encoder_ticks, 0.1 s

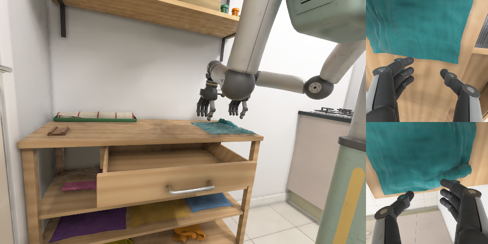R joints 19 -3 -20 85 17 -99 5, 575 -104 886, 9 0 -100, 100 -1 9, 55, tips 0 -37 145, 23 36 147, 0 36 147, -23 35 147. L joints 8 2 -18 100 4 -102 14, 515 139 884, 11 3 -99, -99 0 -11, 55, tips 0 38 145, 23 -36 147, 0 -35 146, -23 -36 147. Torso joints 864. Base. Camera -310 581 1014, 92 -36 -19, -35 -93 8
2267,2019,1817,3017,2237,920,2100,55,0,-37,145,23,36,147,0,36,147,-23,35,147,2144,2073,1841,3185,2094,893,2206,55,0,38,145,23,-36,147,0,-35,146,-23,-36,147,864,0,0,2048

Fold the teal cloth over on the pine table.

2267,2019,1817,3018,2237,919,2100,56,0,-37,145,23,36,147,0,36,147,-23,35,147,2227,2028,1851,3071,2094,916,2199,56,0,38,145,23,-36,147,0,-36,146,-23,-35,147,864,0,0,2048
